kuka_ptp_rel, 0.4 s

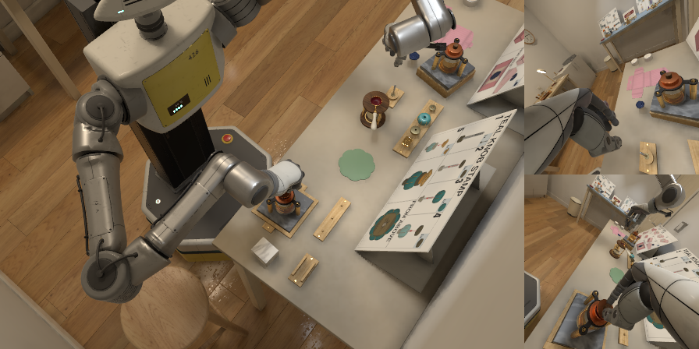R joints 69 52 -56 132 87 -63 6, 484 -14 126, 0 0 -100, 6 100 0, 1, tips 16 38 134, 17 62 135, 7 48 68, -11 47 60. L joints 115 86 -123 102 -81 106 -21, 453 473 161, 0 0 -100, 68 -74 0, 18, tips 16 -33 135, 25 -68 135, 7 -68 135, -11 -43 72. Torso joints 606. Base. Camera 888 -371 1301, -36 26 -89, 71 70 -8

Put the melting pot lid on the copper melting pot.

R: PTP_REL {A1 -1.05, A2 -0.19, A3 -0.74, A4 0.08, A5 -1.41, A6 0.46, A7 -0.23}
R: GRIP(0.0)
L: GRIP(18.4)
